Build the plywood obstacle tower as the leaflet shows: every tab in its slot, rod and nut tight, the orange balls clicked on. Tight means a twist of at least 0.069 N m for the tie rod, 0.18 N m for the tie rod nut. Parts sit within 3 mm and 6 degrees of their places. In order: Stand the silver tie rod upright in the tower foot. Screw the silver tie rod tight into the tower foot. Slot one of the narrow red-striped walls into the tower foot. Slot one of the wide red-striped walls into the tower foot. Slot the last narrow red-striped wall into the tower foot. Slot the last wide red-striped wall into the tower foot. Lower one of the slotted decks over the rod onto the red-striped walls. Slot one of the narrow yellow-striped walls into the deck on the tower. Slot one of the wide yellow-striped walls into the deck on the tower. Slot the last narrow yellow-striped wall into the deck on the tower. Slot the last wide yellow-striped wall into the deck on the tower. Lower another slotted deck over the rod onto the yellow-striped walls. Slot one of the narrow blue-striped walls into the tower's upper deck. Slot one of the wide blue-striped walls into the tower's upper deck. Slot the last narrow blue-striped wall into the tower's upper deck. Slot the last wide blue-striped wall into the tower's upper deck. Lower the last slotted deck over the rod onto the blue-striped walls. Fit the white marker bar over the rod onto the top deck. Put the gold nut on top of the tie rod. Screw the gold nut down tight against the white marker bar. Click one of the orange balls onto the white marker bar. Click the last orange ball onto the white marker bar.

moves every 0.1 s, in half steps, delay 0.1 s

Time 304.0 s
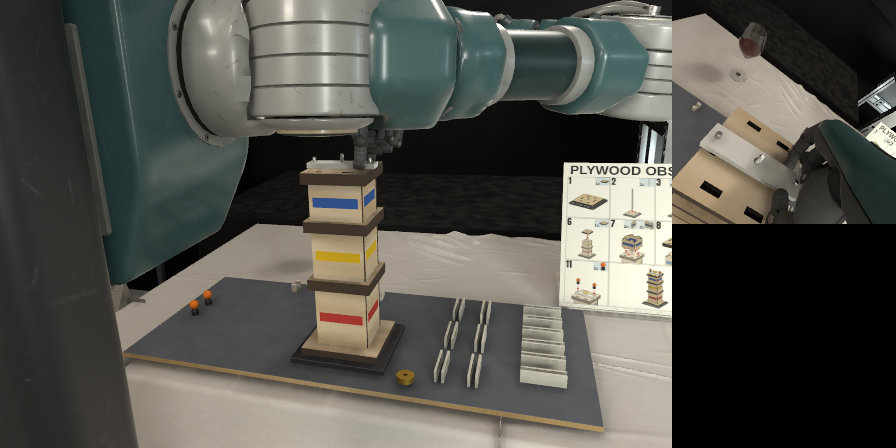C516 R510540464494600502531500595012t517528607i517565608m506545563r490543556l478542551e573503393

Rt500505498i501494497
Rt499500500i500499500
Rt500499500i500501500
Rt500498500i500502500
Rt500497500i500502500
Rt500496500i500503500
Rt499491501i498510500m500499504r500498504l501498502
Rt499491501i499511499m500498507l500499503
Rt499492500i498510499m500499509r500498507l501498506
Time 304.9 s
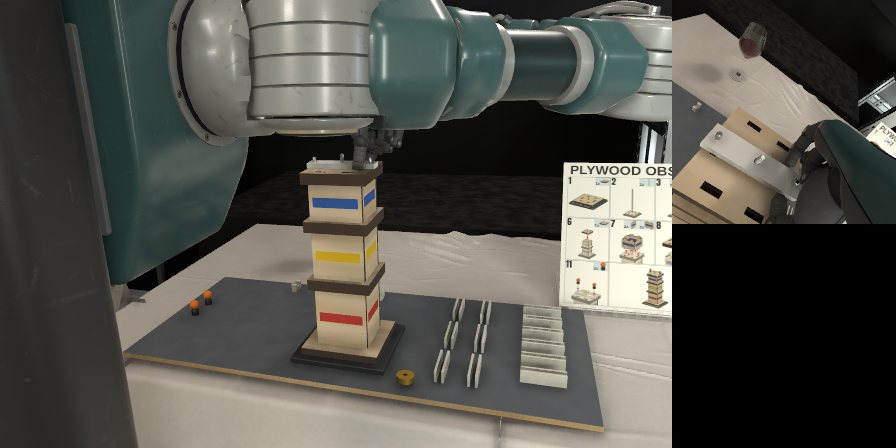C516 R510540464494600502531500595022t516521607i517572608m506544565r490542557l478541552e573503393

Rt500495499i500503500l500500504
Ri500498500m500501504r500500503l500500502
Rt501499499m500500502r500500502l500500502
R497490497t501500499m500500502r500500502
R497474497i500499500r500500502
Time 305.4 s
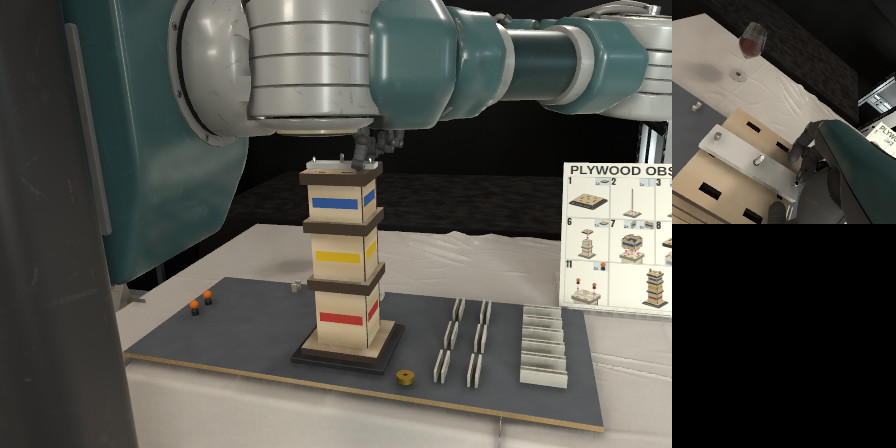C516 R510540464494600501531501595028t516516607i516575607m506543573r490541564l478540557e573503393

R498462499t501502499r500500502l500500501
R496458499t500502499
R496466499t500502500
Rl501499501
hold
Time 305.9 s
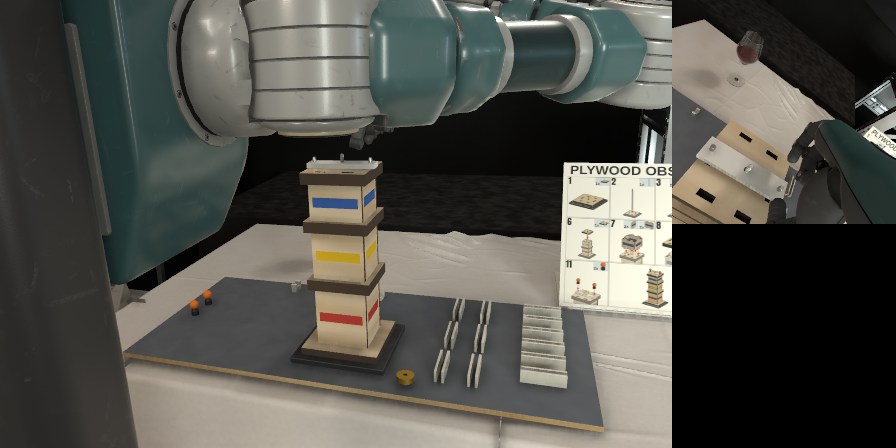C516 R509532464494600502530500595026t517518606i516575607m506543574r490541566l478540559e573500394

hold
R498498499t500500501i500501502m500500501
R498498499t501496508i500507510m499501511
Rt501486516i501519517m498514535
Rt498475516i505526514m499537547
Rt498474508i506519507m501558538
Rt499482501i506508501m502544517
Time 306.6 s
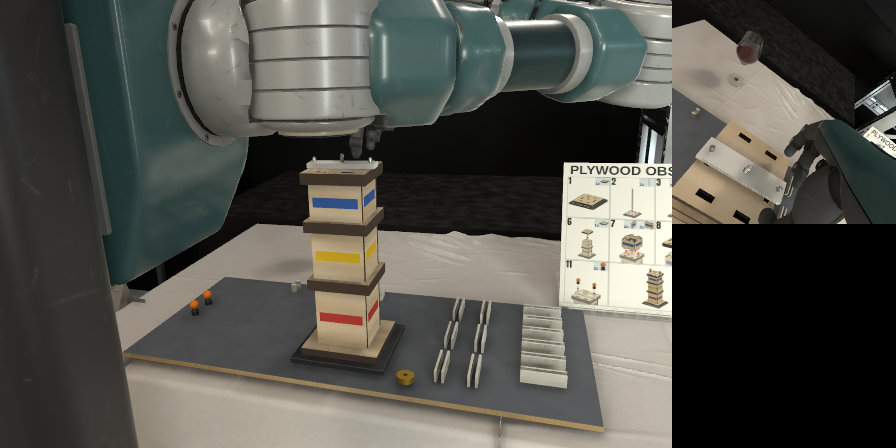C516 R510532464494600502531500595054t517505623i517595624m505555609r490541566l479539559e573499394

Rt499492498i504504499m502527502
Rm500512499
hold
Rm500504500
hold
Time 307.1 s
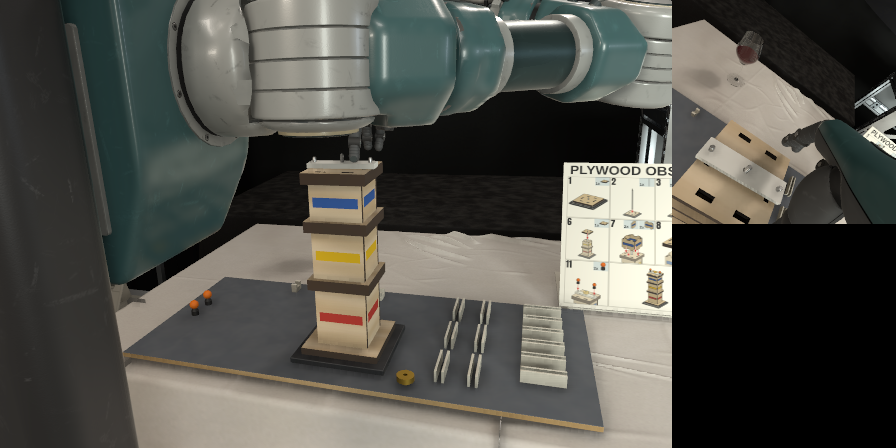C516 R510532464494600502531500595096t515487623i524603625m506605625r490541566l479539559e573499394

R498494499e500492498
R498482499i500503499e500478498
R498464499e500468500
R496458499e500466500
R496462499e500468500
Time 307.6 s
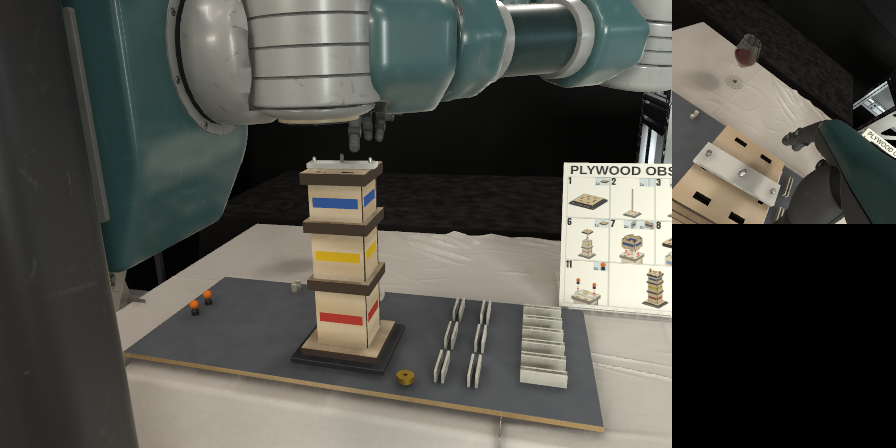C516 R510527464494600502531500595096t515487623i524604625m506606625r490541566l479539559e573495394

R498468499e501470498
R498480499e503472495
hold
hold
hold
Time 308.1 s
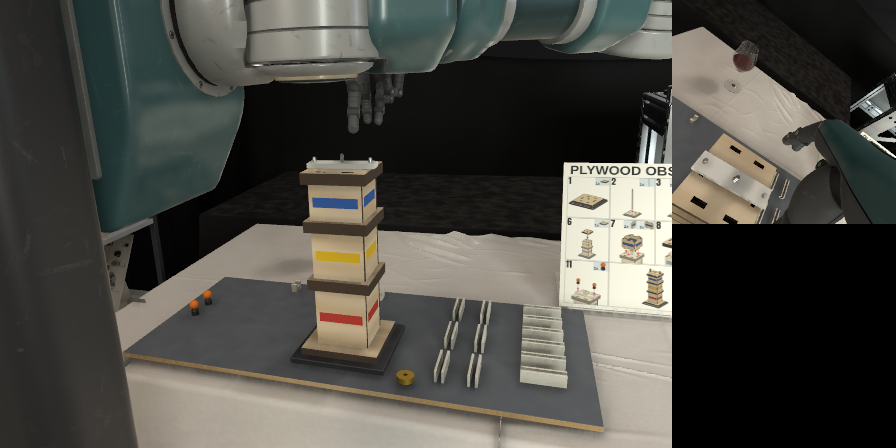C516 R510521464494600502531500595096t515488623i524605625m506606625r490541566l479539559e573488393

hold
hold
hold
hold
hold
R498498499
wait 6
B500504500
B500516500
B499532500
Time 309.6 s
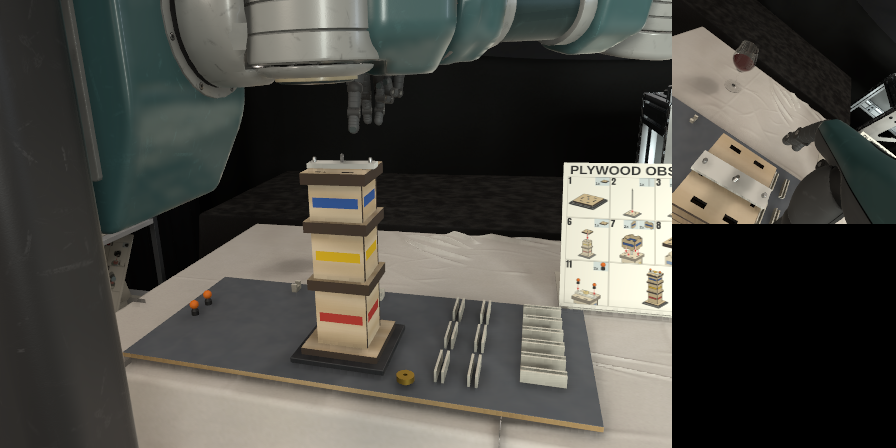C516 R510521464494600502531500595096t515488623i524605625m506606625r490541566l479539559e573488393

B499544500
B499546501
B500537501
B500520500
hold
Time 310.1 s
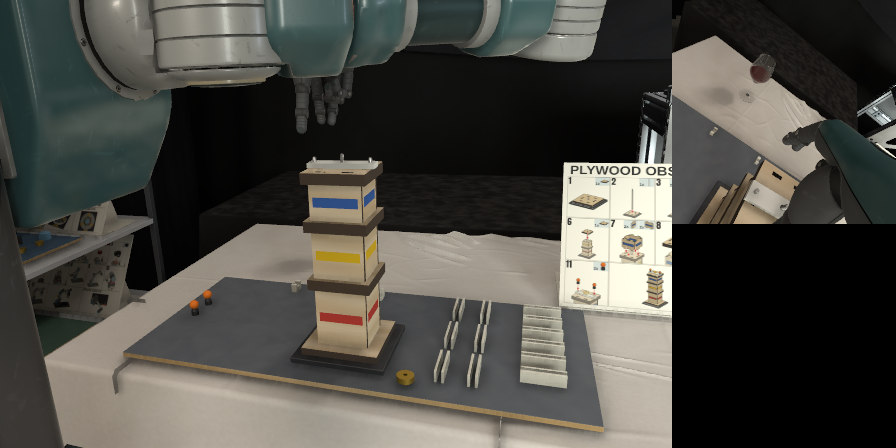C516 R489521471494600501530500595096t515488623i524605625m506606625r490541566l479539559e554488400

hold
hold
hold
hold
hold
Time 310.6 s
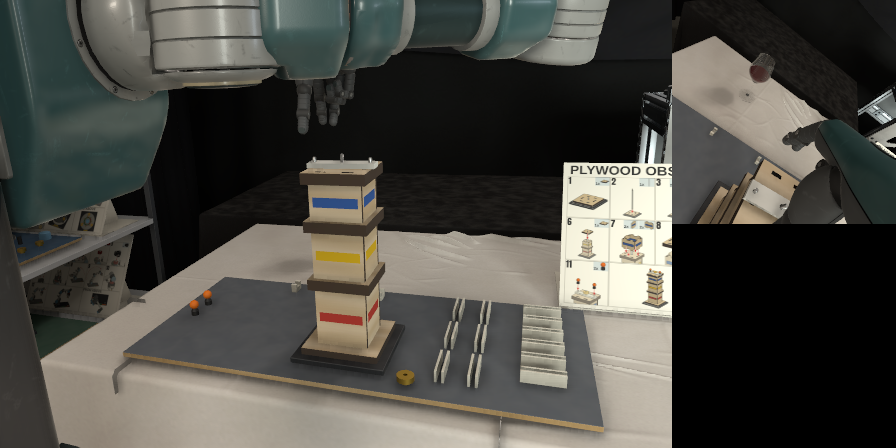C516 R491521471493600502531500595096t515488623i524605625m506606625r490541566l479539559e554488400

hold
hold
hold
hold
hold
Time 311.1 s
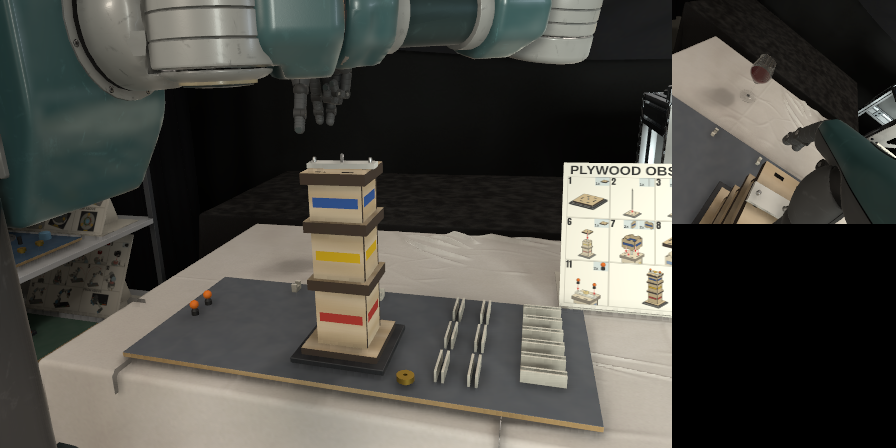C516 R490521471494600502531500595096t515488623i524605625m506606625r490541566l479539559e553488400

hold
hold
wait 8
R498454499500490500500t500510502i500494501m500495500
R498412499500480500500t500516502i500489501m500489500
R497400497502470500500t500516501i500489500m500488500
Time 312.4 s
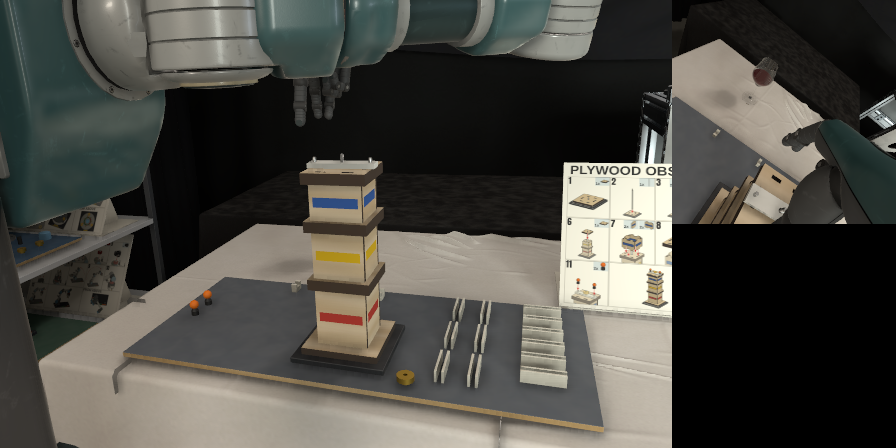C516 R490515471494600501526500597095t515492624i524600626m506604625r490541566l479539559e553487400

R499422494502464500500t500511500m500488500
R503452487502462500500t500510500i500493499m500488500
R508480480502460500500t500512500i500489500m500488500
R514504470502460500500t500513500i500488500m500488500
R516522461500460500500i500488500m500488500
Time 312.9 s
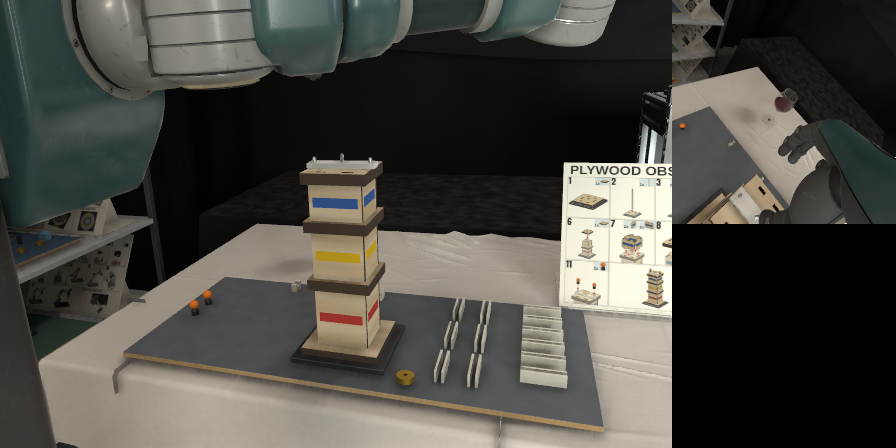C516 R491502468494600501493499600056t515513625i523584626m506584625r490541566l479539559e555483394

R519538457500462498500t500502500i500495500m500495500
R518548455501460498500t500501500i500495500m500496500
R520554452502460500500t500506499i500497500m500497499r500500499
R521554450500460500500t500501500i500498500m500498500r500499500
R522554452500462500500t500506499i500496499m500496499
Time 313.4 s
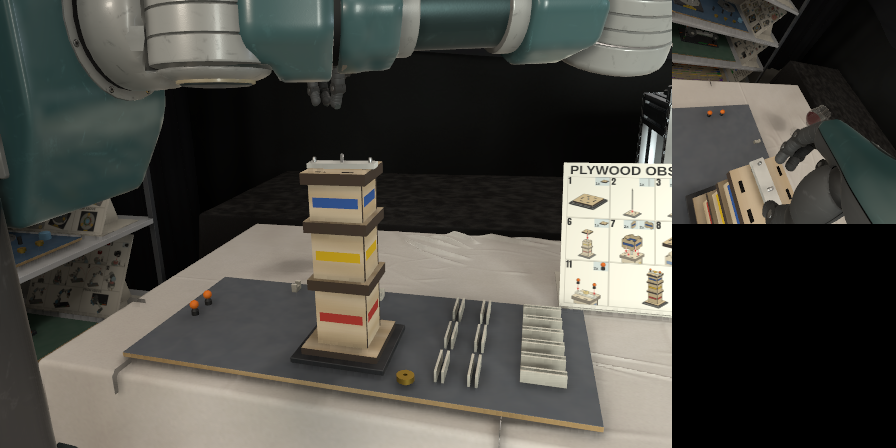C516 R497513457495600500459498591038t515521624i523575625m506574625r490541566l479539559e560490377

R520554452502460500500t500498500i501500500m500501500
R520554452502460500500t500498500i500501500m500501500
R522552452500460500500
R522552452500460500500r500501500
R522554452501460498500
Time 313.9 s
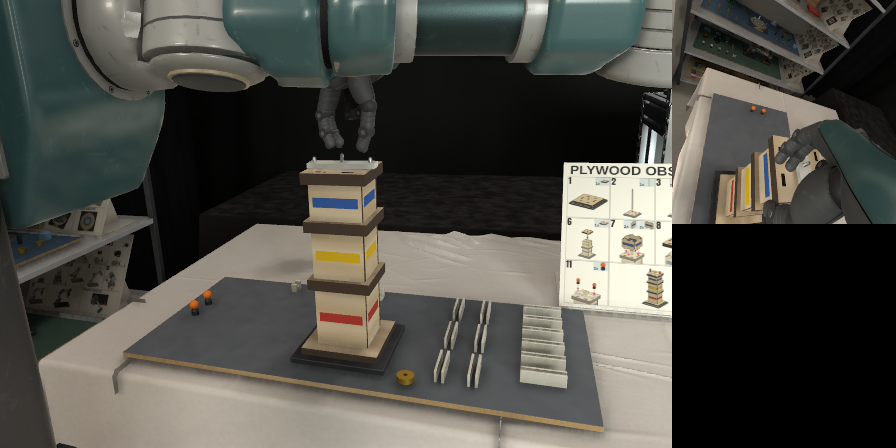C516 R504528443495600499427498568040t515520624i524575625m506574625r490540566l479539559e560492356

R522554452501460498500
R520554452500460500500
R519556457500460500500
R520558462501460498500
R518560471501460498500
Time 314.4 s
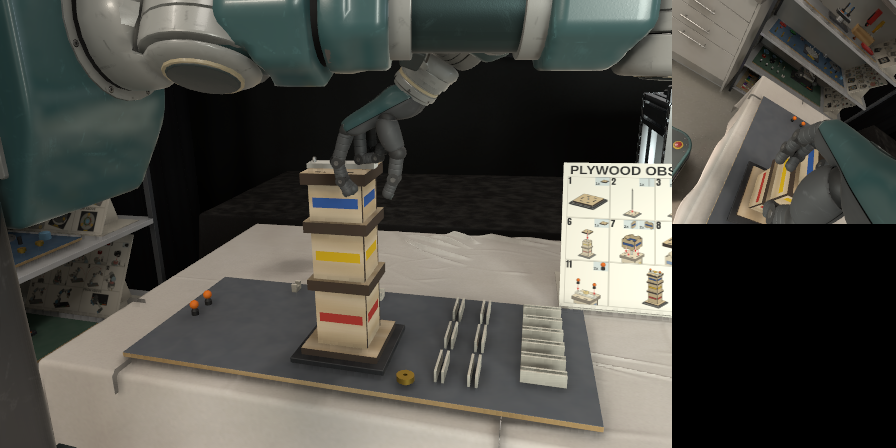C516 R510542432496600498409497541040t515520624i523575625m506574625r490540566l479539559e559492349

R516562480500460500500
R514564489500460500500
R512566497501460498500e505518538
R510570506501460498500e504526544
R511570512501460498500e502532553
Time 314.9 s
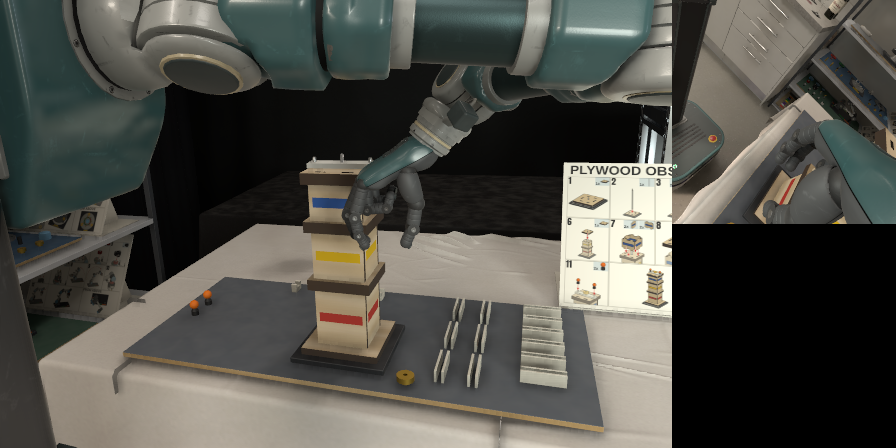C516 R514560429498600499400498503040t515520624i523575625m506574625r490540566l479539559e559497356

R509574512500460498500e498542554
R510572514501460498500e496540552
R508572515502462500500e492540555
R508570515502462500500e490538554
R508572515501460498500e488538552
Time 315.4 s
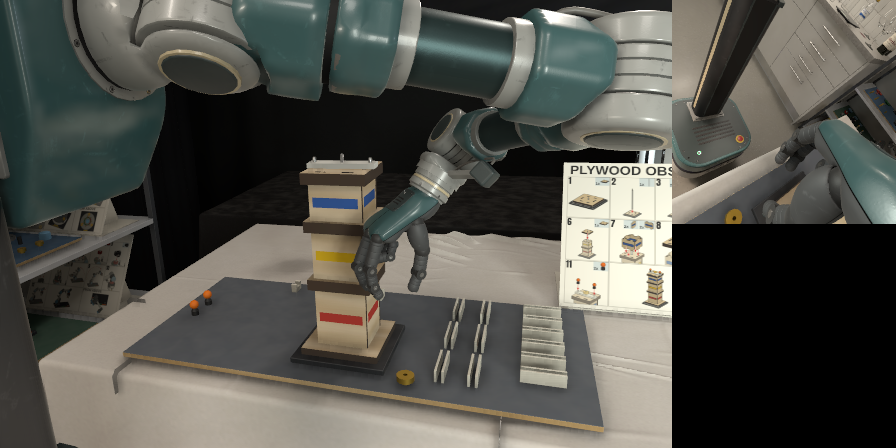C516 R517578433498600499404498471040t515520624i523575625m506574625r490540566l479539559e559506368

R510572514501460498500e484538555
R510572514501460498500
R509572512501462498500
R504582509501470498500
R501586504502482500500
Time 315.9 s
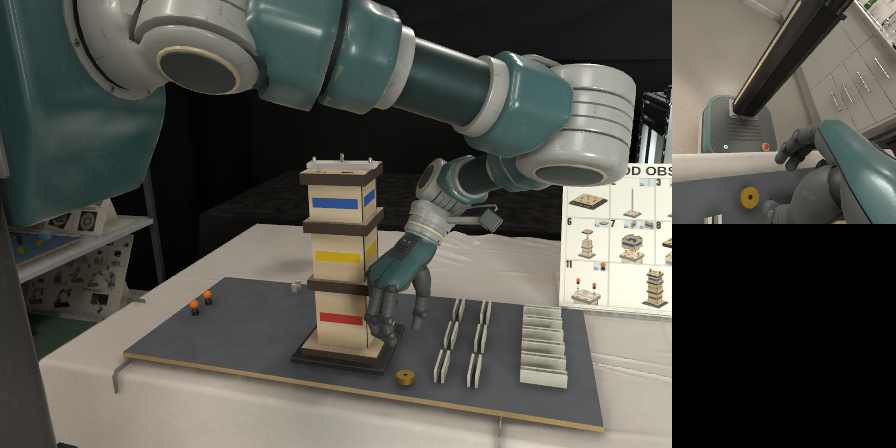C516 R520598437499600499420499440040t515520624i523575625m506574625r490540566l479539559e554516382

R498558500502490500500
R500522498
hold
hold
hold
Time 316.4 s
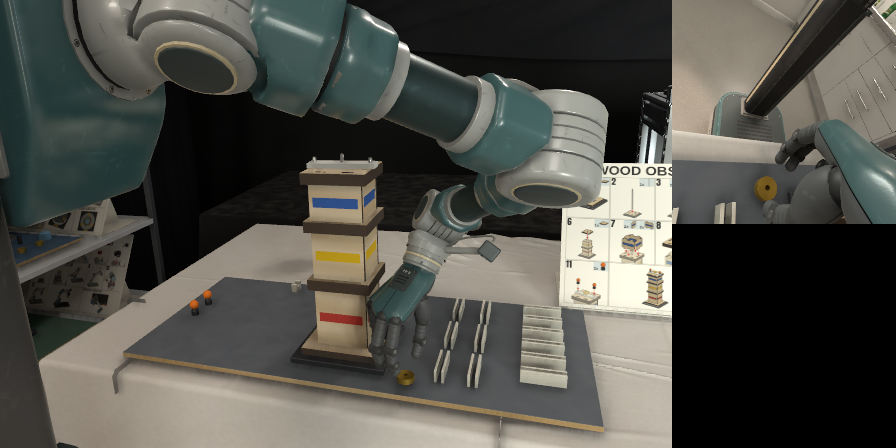C516 R520608437499600500424500435040t515520624i523575625m506574625r490540566l479539559e551522386

hold
R498496500
hold
R500498500
hold
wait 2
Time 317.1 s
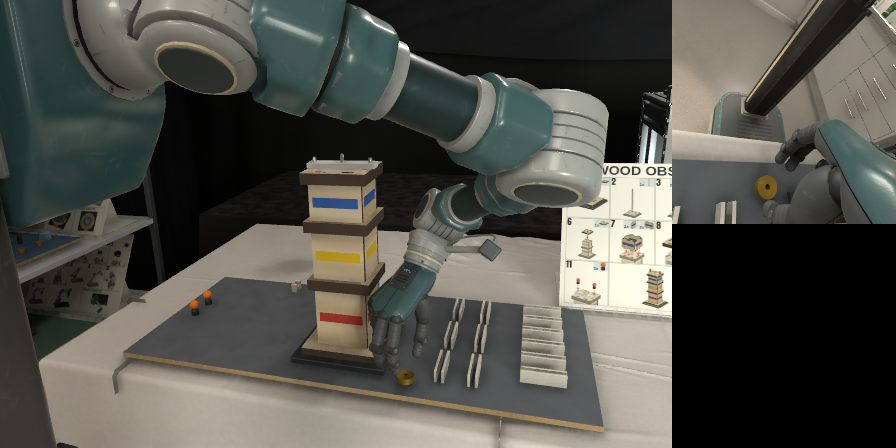C516 R521607437499600500424500435040t515520624i523575625m506574625r490540566l479539559e551522386

R498516499
R498532500
R498538500
R500528500
R498516499
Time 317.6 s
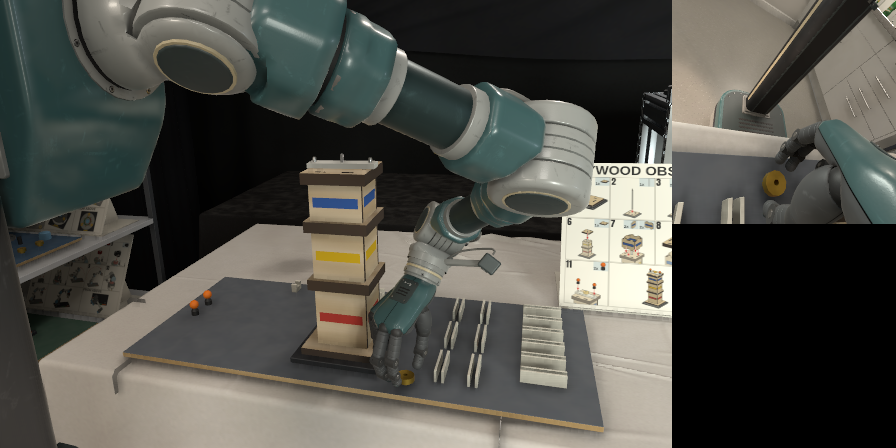C516 R521614438499600500424499435040t515520624i523575625m506574625r490540566l479539559e549525388

hold
hold
hold
Rt500505500i500495500m500496500
hold
Ri500495500m500496500
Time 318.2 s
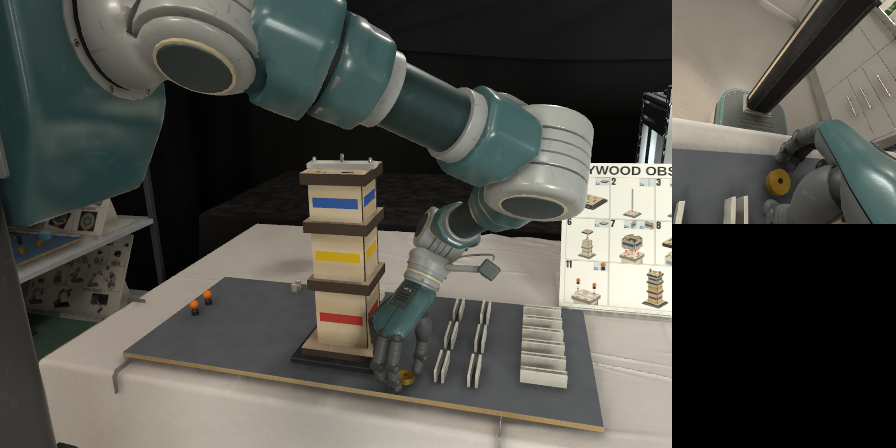C516 R521615437499600500424500435036t515522624i524572625m506573625r490540566l479539559e549526388

Rt500504500i500495500m500496500
Rt500504500i500495500m500496500
Ri500495500m500496500
Rt500504500i500495500m500496500
Rt500504500i500499500m500496500
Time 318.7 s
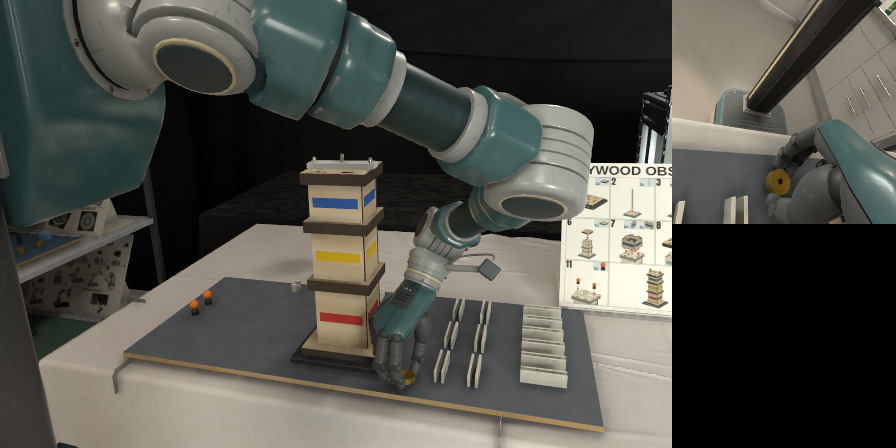C516 R521615437499600500424500435024t515527624i524566626m506566625r490540566l479539559e549526388

Rt500499500m500495500
Rt500502499i500497499m500499499
Rt501507498i499494499m500498499r500500498l500500499
Ri500496499m500499499r500500497l500500497
hold
Rm500498499r500500497
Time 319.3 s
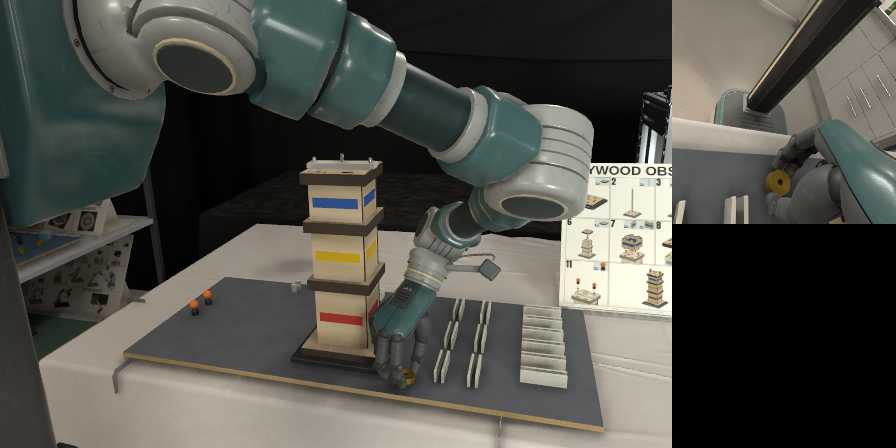C516 R521615437499600500424500435021t515528624i524564625m506565625r490540564l479539558e549525388

Rt500508498i499496499m500497499r500500497l501501498
Rl501501498
R498494499r500500497l501501498e503492503
R498484499l500500498
R500468500t501508499i499495499r500501497l500500498
R498452499
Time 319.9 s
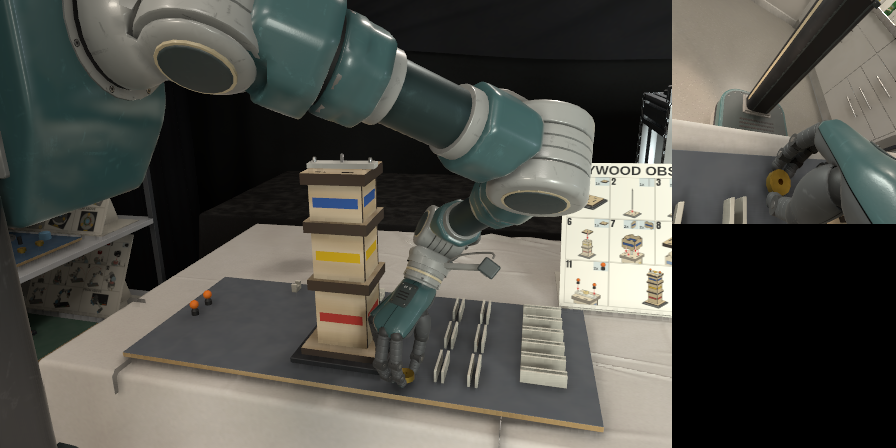C516 R521614437499600500424500435021t515529624i524564625m506565625r490540560l479540554e549524388

R498456499l500501498
R498476499r499501498
hold
hold
hold
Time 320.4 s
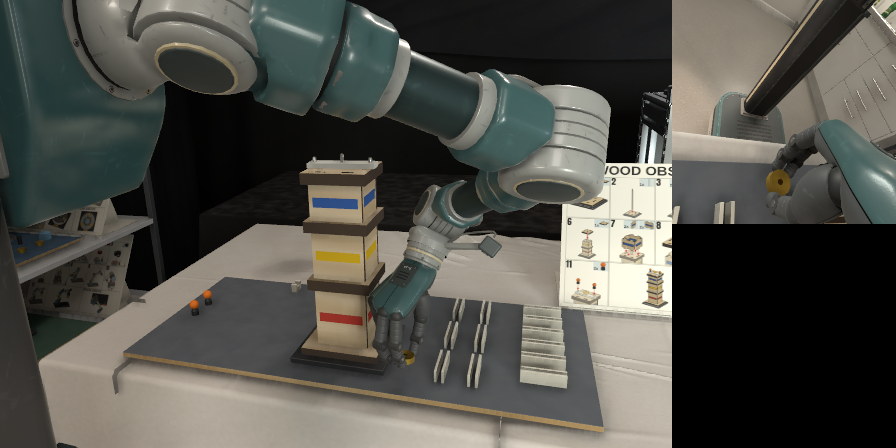C516 R521606437500600500424500435021t515529625i524564626m506565625r490542557l478541552e551521386

R498454499
R498412499
R500390500
R498392499t502510497m500496498r500501499l500501499e519454485
R498392499t502511497i499494498m500495498e517454486
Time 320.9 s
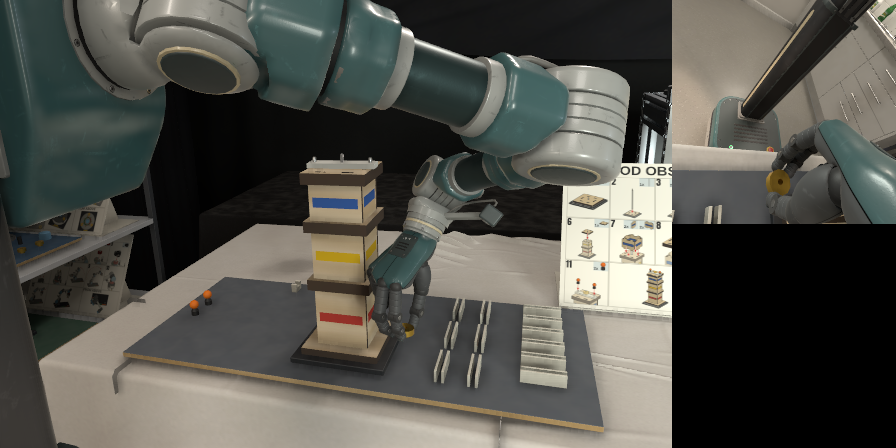C516 R521592437500600501424500435021t515529625i524564626m506565625r490542556l478541551e554515383

R498394499e513460487
R498394499e510464489
R498392499e508466492
R498392499e507466496
R498394500
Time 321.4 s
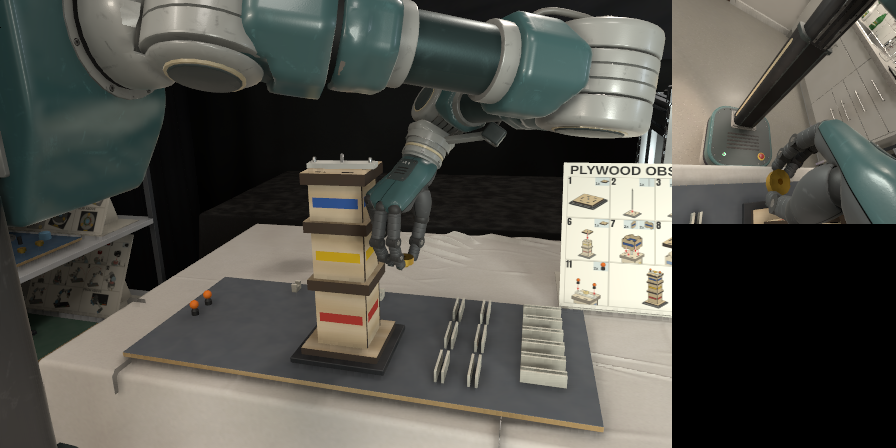C516 R521564437500600500424500435020t515529624i524564625m506565625r490543556l478542551e558504380

R496394501498502500500
R493394506498504500500
R482402521498512500500
R468416540500520498500
R456442558500528498500e490482552
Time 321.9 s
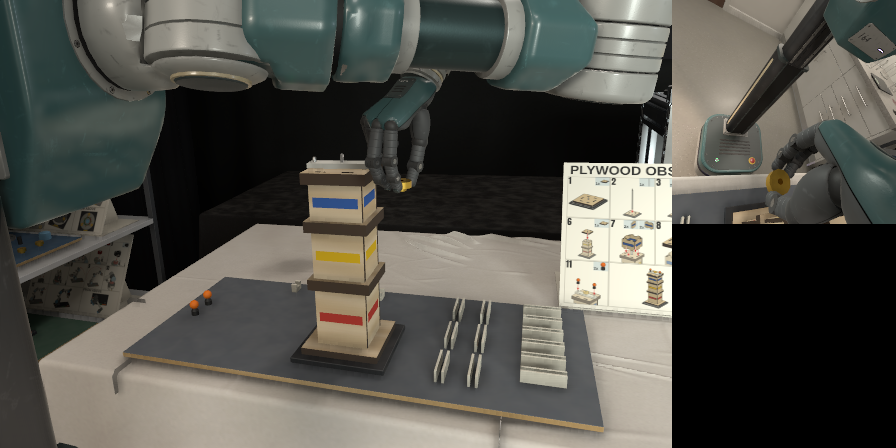C516 R520537439500600500422500438020t516529624i524564625m506565625r490543556l478542551e559497381

R451464569498534500500e488484552
R447478572498538500500e485494551
R447482572500538500500e484498547
R447484572502538500500
R449486570502536500500
